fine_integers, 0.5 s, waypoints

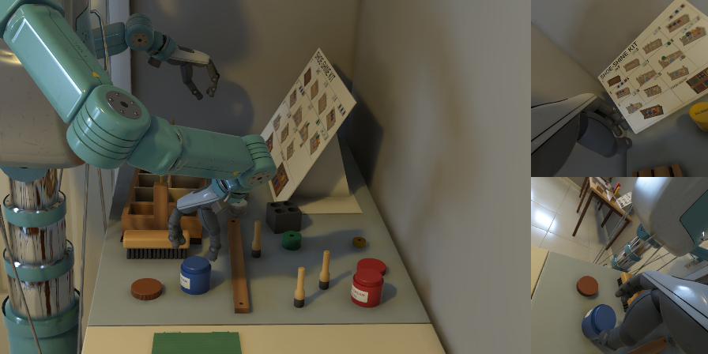R 333 -255 85, 0 0 -100, -77 64 0, 63, tips 15 8 124, 24 86 125, 6 86 125. L 352 366 169, 28 9 -96, -91 -28 -30, 12, tips 15 -33 125, 24 -61 126, 6 -60 125. Base. Camera 325 -1510 800, 9 91 -41, 100 -8 5
33291,-25531,8545,13343,-28434,-60,6345,1507,775,12440,2396,8607,12523,622,8631,12522,35232,36643,16918,-23212,17155,-2532,1227,1524,-3332,12460,2412,-6075,12574,600,-6041,12487,0,0,0

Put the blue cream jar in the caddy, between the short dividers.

33362,-25649,4644,13365,-28399,-32,6329,1508,836,12442,2399,8586,12523,618,8611,12519,35238,36650,16913,-23215,17152,-2529,1261,1447,-3307,12466,2415,-6033,12577,600,-6032,12487,-13,-17,0
